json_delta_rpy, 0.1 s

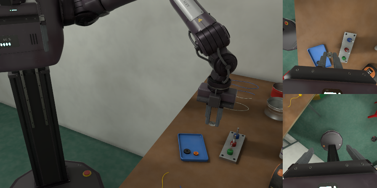R 308 15 338, 0 0 -100, 0 -100 0, 110. L 478 540 84, 0 0 -100, 72 69 0, 21. Camera 1069 57 581, -82 32 -48, 37 93 0

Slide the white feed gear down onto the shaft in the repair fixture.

{"left": {"position": {"x": 2.8, "y": 10.1, "z": 0.3}, "rotation": {"roll": -0.4, "pitch": -0.3, "yaw": 7.7}, "grip": 0.00}}
